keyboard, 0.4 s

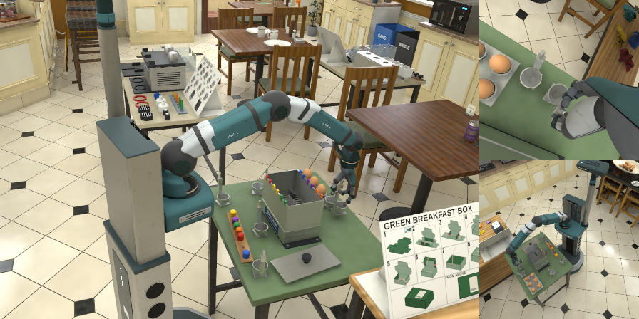R 400 906 1316, -60 80 -6, 79 60 8, 28, tips 18 52 119, 23 71 98, 4 120 123. Base. Camera 1033, 2 51 86, 100 -5 0

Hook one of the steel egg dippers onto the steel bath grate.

> a5 r88 s3 x15
